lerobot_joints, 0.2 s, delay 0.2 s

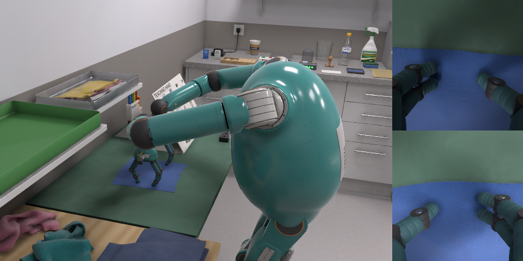R joints 75 43 -75 89 -105 78 57, 481 -131 18, -1 -1 -100, -100 -9 1, 48, tips 0 -33 146, 12 33 147, -12 32 146. L joints 80 34 -79 87 -104 77 76, 461 54 17, -1 0 -100, 99 10 -1, 48, tips 0 33 145, 12 -32 147, -12 -32 147. Torso joints 470. Base. Camera -131 1350 776, 27 -89 -36, -95 -31 3
{"right_j1.pos": 75.4, "right_j2.pos": 43.1, "right_j3.pos": -75.3, "right_j4.pos": 88.5, "right_j5.pos": -105.2, "right_j6.pos": 77.9, "right_j7.pos": 56.7, "right_grip.pos": 38, "right_thumb_x.pos": 0.0, "right_thumb_y.pos": -32.9, "right_thumb_z.pos": 145.9, "right_index_x.pos": 11.5, "right_index_y.pos": 32.8, "right_index_z.pos": 147.0, "right_middle_x.pos": -11.5, "right_middle_y.pos": 32.2, "right_middle_z.pos": 146.4, "left_j1.pos": 79.7, "left_j2.pos": 34.3, "left_j3.pos": -79.2, "left_j4.pos": 87.1, "left_j5.pos": -104.3, "left_j6.pos": 76.9, "left_j7.pos": 76.0, "left_grip.pos": 38, "left_thumb_x.pos": 0.0, "left_thumb_y.pos": 33.0, "left_thumb_z.pos": 145.5, "left_index_x.pos": 11.5, "left_index_y.pos": -32.3, "left_index_z.pos": 146.6, "left_middle_x.pos": -11.5, "left_middle_y.pos": -32.5, "left_middle_z.pos": 146.6, "t1.pos": 469.8, "forward.pos": 0.0, "left.pos": 0.0, "turn_left.pos": 0.0}

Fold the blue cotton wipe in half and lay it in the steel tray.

{"right_j1.pos": 75.3, "right_j2.pos": 42.9, "right_j3.pos": -75.3, "right_j4.pos": 88.1, "right_j5.pos": -105.5, "right_j6.pos": 77.6, "right_j7.pos": 56.5, "right_grip.pos": 38, "right_thumb_x.pos": 0.0, "right_thumb_y.pos": -33.7, "right_thumb_z.pos": 144.6, "right_index_x.pos": 11.5, "right_index_y.pos": 31.8, "right_index_z.pos": 145.9, "right_middle_x.pos": -11.5, "right_middle_y.pos": 32.4, "right_middle_z.pos": 146.3, "left_j1.pos": 79.5, "left_j2.pos": 34.2, "left_j3.pos": -79.3, "left_j4.pos": 86.7, "left_j5.pos": -104.2, "left_j6.pos": 76.7, "left_j7.pos": 75.6, "left_grip.pos": 39, "left_thumb_x.pos": 0.0, "left_thumb_y.pos": 33.5, "left_thumb_z.pos": 145.8, "left_index_x.pos": 11.5, "left_index_y.pos": -32.4, "left_index_z.pos": 146.5, "left_middle_x.pos": -11.5, "left_middle_y.pos": -32.9, "left_middle_z.pos": 146.6, "t1.pos": 468.8, "forward.pos": 0.0, "left.pos": -0.1, "turn_left.pos": 0.0}
